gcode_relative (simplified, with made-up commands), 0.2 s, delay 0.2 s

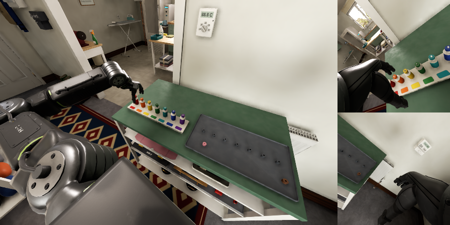R 375 -427 283, 0 0 -100, 100 0 0, 81, tips 13 -10 103, 18 89 104, 3 90 105, -11 90 102, -24 88 86. L 398 481 181, 0 0 -100, -93 -38 0, 72, tips 12 3 105, 20 -82 106, 5 -82 106, -9 -34 55, -18 -33 50. Base. Head 38 46. Camera 115 50 559, 55 43 -72, 61 -79 0

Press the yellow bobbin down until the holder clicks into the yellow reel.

M2
